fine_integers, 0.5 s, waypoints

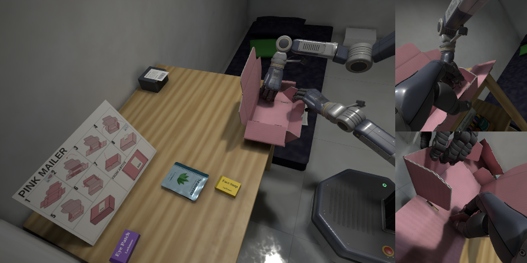R 588 -132 805, 20 4 -98, -11 99 2, 0, tips 17 40 124, 21 52 126, 5 50 124, -12 47 120, -28 49 109. L 441 -91 843, 44 -40 -81, -60 54 -59, 45, tips 15 -17 125, 21 -77 125, 4 -77 125, -13 -78 122, -27 -80 109. Base. Camera 473 750 1613, 34 -56 -76, -91 -38 -14
58823,-13198,80540,-1636,29342,398,0,1716,4036,12351,2057,5217,12612,523,4987,12403,-1217,4736,12042,-2765,4883,10906,44109,-9144,84280,-11303,25282,-8287,4543,1485,-1666,12459,2084,-7720,12522,394,-7697,12514,-1281,-7830,12176,-2716,-8041,10947,0,0,0

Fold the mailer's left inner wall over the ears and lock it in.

58628,-13243,78574,-1657,29591,306,0,2020,7642,10295,1801,2642,11329,514,4079,11908,-1196,4525,11938,-2768,4875,10905,46493,-7552,85342,-10170,26076,-8507,4581,1529,-1748,12447,2086,-7728,12539,393,-7692,12518,-1284,-7894,12171,-2717,-8065,10948,12,1,2
